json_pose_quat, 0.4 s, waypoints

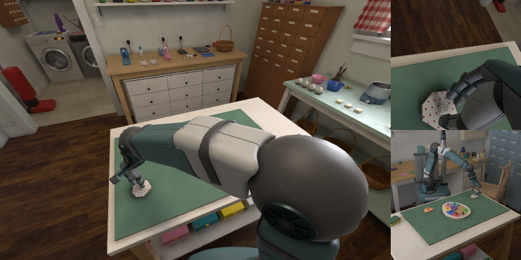R 330 380 57, -17 -22 -96, 58 76 -28, 25, tips 15 27 125, 24 66 126, 7 67 126. Base. Camera 24 173 574, 75 0 -66, 0 -100 0
{"arm": {"position": [0.330, 0.380, 0.057], "rotation": [0.044, -0.317, -0.938, 0.132], "gripper": 0.025, "thumb": [0.015, 0.027, 0.125], "index": [0.024, 0.066, 0.126], "middle": [0.007, 0.067, 0.126]}, "base": [0.000, 0.000, 0.000]}

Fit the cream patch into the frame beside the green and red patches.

{"arm": {"position": [0.330, 0.380, 0.041], "rotation": [0.044, -0.317, -0.938, 0.131], "gripper": 0.011, "thumb": [0.015, 0.035, 0.125], "index": [0.024, 0.059, 0.126], "middle": [0.007, 0.060, 0.126]}}
